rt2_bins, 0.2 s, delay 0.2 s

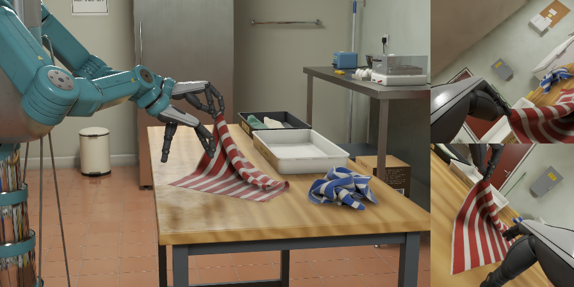R 484 -151 88, 8 3 -100, 100 5 8, 96, tips 15 -11 123, 21 105 124, 4 106 125. L 580 9 164, 63 -13 -77, -75 15 -64, 0, tips 9 -51 121, 20 -38 121, 4 -56 128. Base. Camera 364 -1643 437, 12 97 -21, 99 -13 -1

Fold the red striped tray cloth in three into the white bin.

0 122 140 119 126 135 121 0 128 128 128 128 128 128 128 128 128 129 131 127 128 128 130 255 128 128 128 128 128 128 128 128 128 128 128 128
